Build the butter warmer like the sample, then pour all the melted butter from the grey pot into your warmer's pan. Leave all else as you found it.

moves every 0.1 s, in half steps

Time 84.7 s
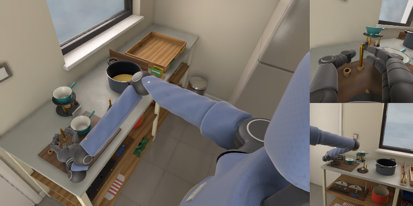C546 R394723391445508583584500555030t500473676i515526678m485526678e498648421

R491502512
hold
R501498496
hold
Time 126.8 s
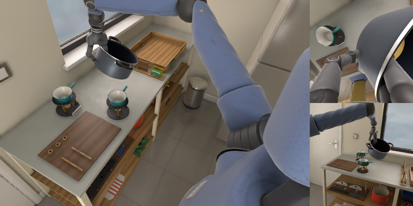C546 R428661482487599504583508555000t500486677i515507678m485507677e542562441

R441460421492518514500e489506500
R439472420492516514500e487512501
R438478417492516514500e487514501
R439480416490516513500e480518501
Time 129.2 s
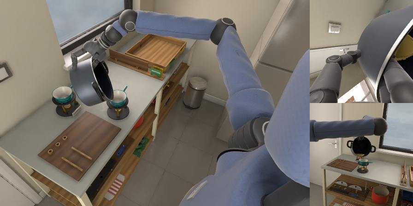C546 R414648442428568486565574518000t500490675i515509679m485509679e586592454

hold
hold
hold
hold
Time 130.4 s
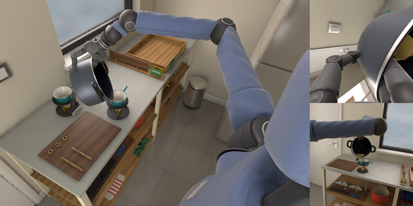C546 R414648442428568486565574518000t500490675i515509679m485509678e586592454

hold
Rt500522488i500476487
hold
hold
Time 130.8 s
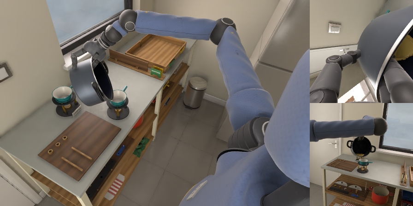C546 R414648442428568486565574518000t500490675i515509679m485509678e586592454

hold
hold
hold
hold
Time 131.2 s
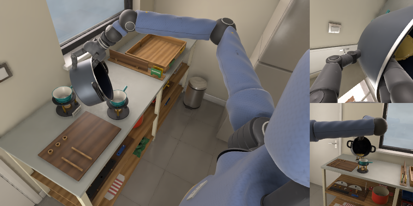C546 R414648442428568486565574518000t500490675i515509679m485509678e586592454

hold
hold
hold
hold
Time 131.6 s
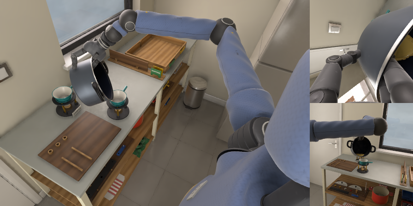C546 R414648442428568486565574518000t500490675i515509679m485509678e586592454

hold
R505490498
R516486502499500502500
R529480507499500508500
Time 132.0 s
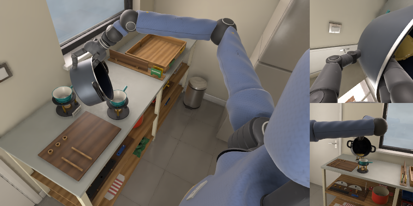C546 R414648442427567486565574518000t500490675i515509679m485509678e589593454

R538478508497500512500
R536478508497500512500
R529482507498498510500
R523482507499498508500
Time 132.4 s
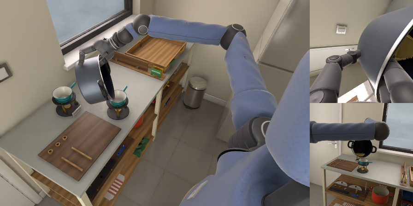C546 R422645445420557484555582516000t500490675i515509679m485509678e601598454

R519482505498500506500
R518482503499500504500
R517484500500500504500t500521489m500478488e521500495
R513488499501500503500
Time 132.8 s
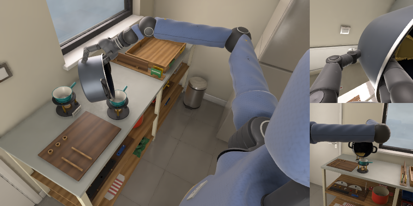C546 R425643447416552483550585514000t500490675i515509679m485509678e608600453

R512488498499500502500
R511490500499500502500
R511490500501500503500
R512490498501500503500
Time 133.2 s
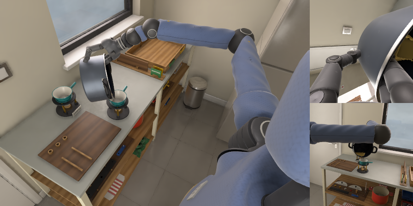C546 R427642448414549482547587514000t500490675i515509679m485509678e611601452

R512490498499500502500
R512490498499500502500
R512492498
R512492498500498500500
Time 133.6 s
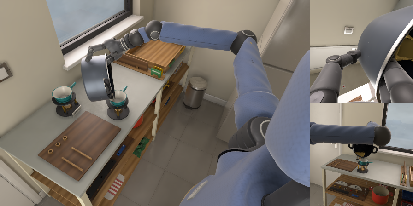C546 R430642448413546482544589513000t500490675i515509679m485509678e614602452

R512490498501498503500i500475486
R512490498501500503500
R512490498499500502500
R512488498499500502500
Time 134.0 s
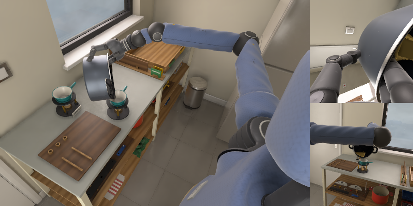C546 R432641449412543481541590513000t500490675i515509678m485509678e618603451

R512488498499500502500
R512490498501500503500
R510490497501500503500
R510490497499500502500
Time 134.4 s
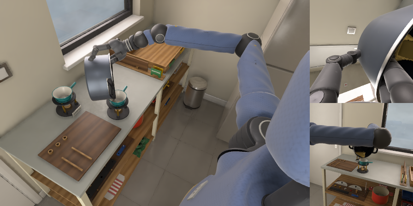C546 R434640449410540481538592512000t500490675i515509678m485509678e621605450

R512490498499500502500t500520490
R512490498501500503500
R512488498500500504500
R512488498
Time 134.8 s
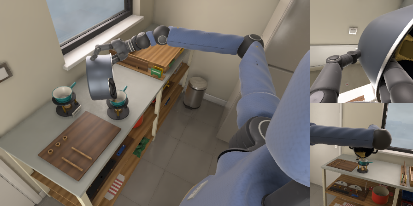C546 R436640450409537481535593511000t500490675i515509678m485509678e624606449

R512490498499500502500
R512488498500500504500
R511490500500500504500
R512490498499500504500
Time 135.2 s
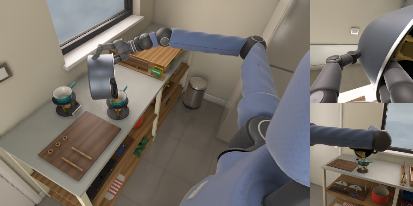C546 R438639450408534481532594510000t500490675i515509678m485510678e627607448

R513490499499500504500
R515490500500500504500
R517488500500500506500
R520488499499500508500
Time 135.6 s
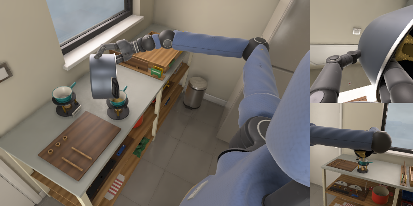C546 R441638451406529480528596509000t500490675i515509678m485510678e631608447

R523490501499498513500
R525490501497498518500
R523490501495500524500
R520492499495500528500t500518491i500474486m500477488
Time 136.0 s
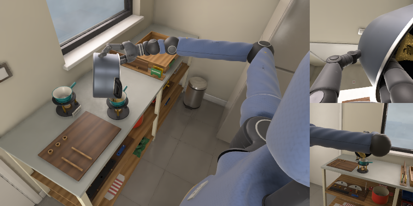C546 R445637452404516479515599506000t500491675i515510678m485510678e637611445

R515494500495498530500
R513494499495498530500
R512494498495500530500
R513494499494500532500
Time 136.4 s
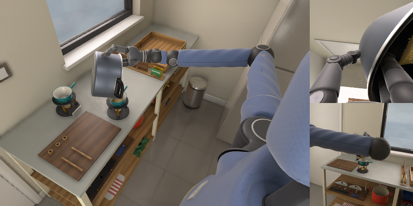C546 R448636453403494478493600502000t500490675i515509678m485509678e638616444

R513494499494500532500
R513494499494498532500
R515492500494498532500e463530511
R517494500494500532500e459534512
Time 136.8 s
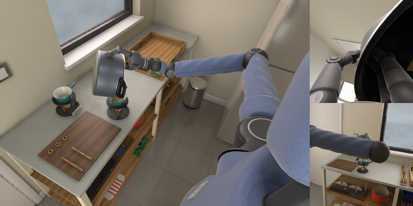C546 R452636454407471478471596496000t500490675i515509678m485509678e634621445

R523492501494500532500e457536511
R530494501494500532500
R537492504495500530500
R537494504496500526500
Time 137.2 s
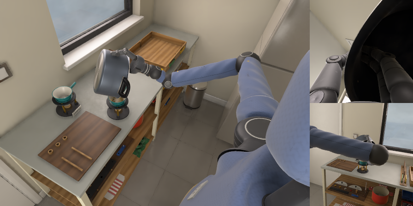C546 R459636455415451480452587492000t500489676i515508678m485509677e629627447

R530492501497500518500
R515492500497500512500t500521489i500476487m500479489
R507490498498500510500
R503492497
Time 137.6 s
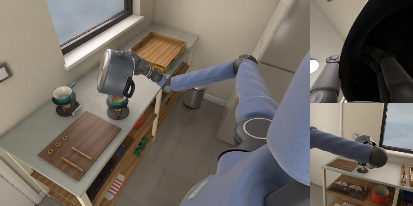C546 R464636456420443482444582490000t500489676i515508677m485509677e627631447

R503490497500500506500
R504492495
R504492495500500504500
R503492497500500504500
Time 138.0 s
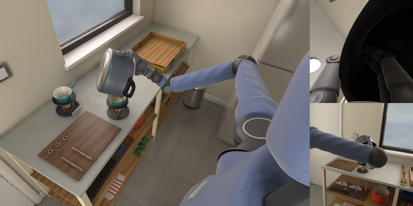C546 R465636457421441482442581490000t500489676i515508677m485509677e627632447

R503492497500500504500
R503492497500500506500
R503492497
R503492497499500504500
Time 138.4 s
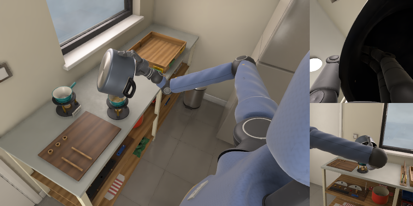C546 R466637457422440482441580490000t500489676i515508677m485509677e626633447

R503490497499500504500
R504492495500500506500
R503492497
R503492497
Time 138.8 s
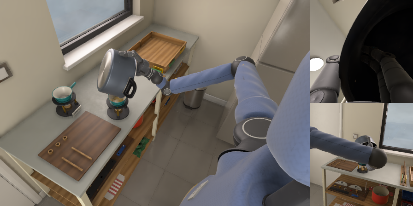C546 R467637457423438482439579489000t500489676i515508677m485509677e626633447

R505492498500500506500
R505492498499500508500
R501492496
R501490496500500506500
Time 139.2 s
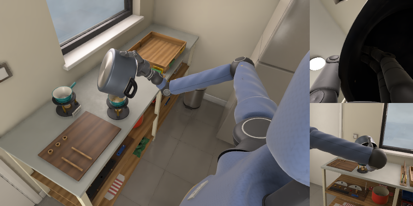C546 R468637458425437482438577488000t500489676i515508677m485509677e625634447

R504490495500500506500
R503492497500500506500
R503492497500500506500
R503492497
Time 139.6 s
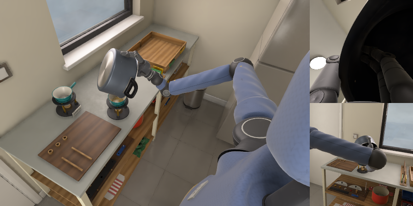C546 R469637458426435483436576488000t500489676i515508677m485509677e624636447

R503492497498500506500
hold
R500492496
R500492496500500504500
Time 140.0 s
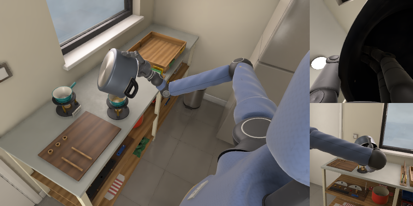C546 R470637458427434483435575487000t500489676i515508677m485509677e624636447

hold
hold
hold
hold
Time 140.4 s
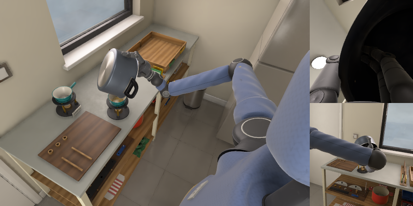C546 R470637458427433483434574488000t500489676i515508677m485509677e624637447

R498490495
R496492494
hold
hold
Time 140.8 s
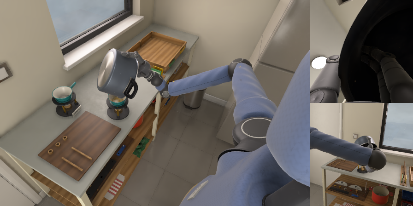C546 R469638458427433483434574488000t500489676i515508677m485509677e623637447

hold
R474490490503502493500
R446488483505502483500t500522488m500479490
R437484480506500474500
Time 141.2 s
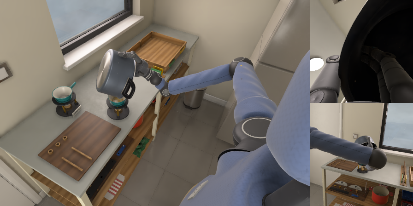C546 R464638457423439482440579490000t500489676i515508677m485509677e624634447

R439484480506500468500
R452484485508502464500
R464486488508500464500
R474488490508500464500
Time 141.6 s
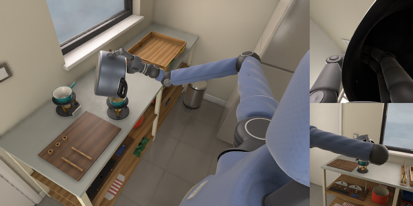C546 R452637454410461480462592494000t500489676i515508677m485509677e630625447

R480490490508502462500
R483490493508502462500
R482490491508500462500
R482490491508500462500
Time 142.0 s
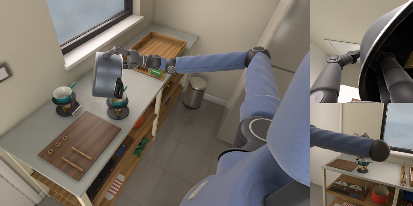C546 R448638453403488479488599500000t500490675i515509677m485509678e637617445

R482490491508500462500t500523487i500479490m500479490e502466501
R480492492508502462500
R471492491508502462500
R456498487508500462500
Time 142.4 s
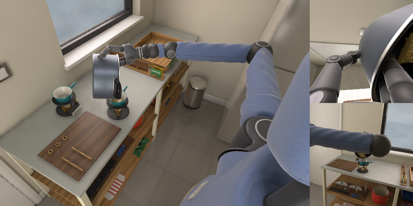C546 R443639451404517480516599507000t500491675i515510678m485510678e634611446

R440502483508500464500
R432506482508502464500t500521488i500476488
R430504481508502462500e390452528
R431502479508500462500
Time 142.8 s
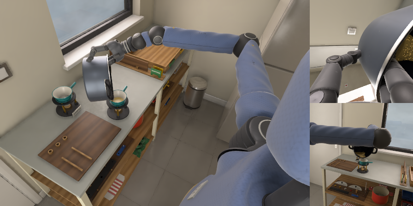C546 R431642449410539481538592511000t500491674i515510678m485510678e615603452

R434502482508500462500
R451500500511498461500t500522488i500478489
R472490521513496462500
R508480550516494465500
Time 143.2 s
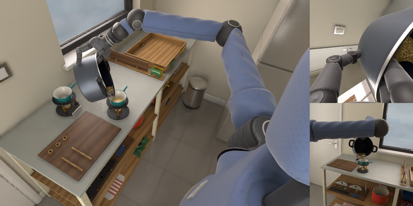C546 R418645449426565484562576519000t500491675i515510678m485510678e592592454

R536474572519490469500e445432491
R545476576520486467500
R537476564520486467500
R522482543520486465500
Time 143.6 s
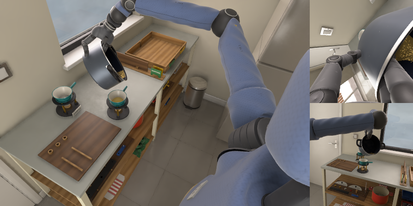C546 R425642465441580487573559535000t500491675i515510678m485510678e584580452

R514486529523486464500
R510488519523486464500
R512490520521486463500
R512490518521486463500e389426465
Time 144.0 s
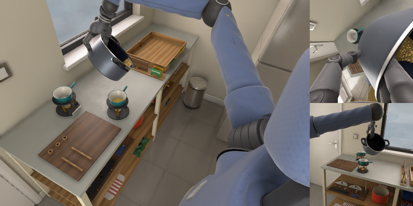C546 R428641472461592493578537550000t500491675i515510678m485509678e569568448

R512492518523486464500e387412453
R510490517525484465500e386420451
R510490517525484465500t500523487i500477489m500481490e383428447
R512498520523486464500e381434442
